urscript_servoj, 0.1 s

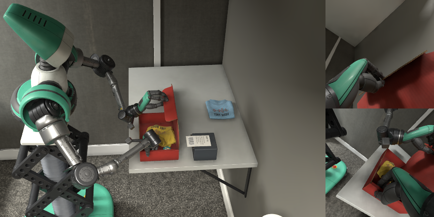R joints 38 42 -43 98 85 -72 -57, 437 -107 55, -1 6 -100, 0 100 6, 5, tips 14 31 124, 20 51 125, 4 52 124, -13 50 122, -28 51 109. L joints 58 34 -96 101 -75 -89 115, 539 56 231, 100 -2 -3, -3 0 -100, 1, tips 16 -38 125, 22 -53 127, 4 -54 125, -13 -52 122, -28 -52 109. Torso joints 273. Base. Camera 376 -1496 1381, 8 79 -61, 100 -10 0
servoj([0.6602, 0.7315, -0.7518, 1.7104, 1.4878, -1.2605, -0.9939]) # right
rq_move(242) # right
set_thumb([0.014, 0.031, 0.124]) # right
set_index([0.020, 0.051, 0.125]) # right
set_middle([0.004, 0.052, 0.124]) # right
set_ring([-0.013, 0.050, 0.122]) # right
set_little([-0.028, 0.051, 0.109]) # right
servoj([1.0182, 0.6011, -1.6842, 1.7669, -1.3109, -1.5474, 2.0026]) # left
rq_move(253) # left
set_thumb([0.016, -0.038, 0.125]) # left
set_index([0.022, -0.053, 0.127]) # left
set_middle([0.004, -0.054, 0.125]) # left
set_ring([-0.013, -0.052, 0.122]) # left
set_little([-0.028, -0.052, 0.109]) # left
set_torso([0.273])
set_base([0.000, 0.000, 0.0000])

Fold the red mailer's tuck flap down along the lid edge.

servoj([0.6614, 0.7299, -0.7517, 1.7083, 1.4870, -1.2597, -0.9917]) # right
rq_move(255) # right
set_thumb([0.017, 0.052, 0.117]) # right
set_index([0.020, 0.039, 0.121]) # right
set_middle([0.004, 0.049, 0.123]) # right
set_ring([-0.012, 0.045, 0.120]) # right
set_little([-0.027, 0.049, 0.109]) # right
servoj([1.0104, 0.5803, -1.6911, 1.7031, -1.3360, -1.5533, 2.0440]) # left
rq_move(254) # left
set_thumb([0.015, -0.050, 0.121]) # left
set_index([0.020, -0.043, 0.123]) # left
set_middle([0.004, -0.052, 0.124]) # left
set_ring([-0.012, -0.045, 0.119]) # left
set_little([-0.028, -0.051, 0.109]) # left
set_base([0.000, 0.000, -0.0001])
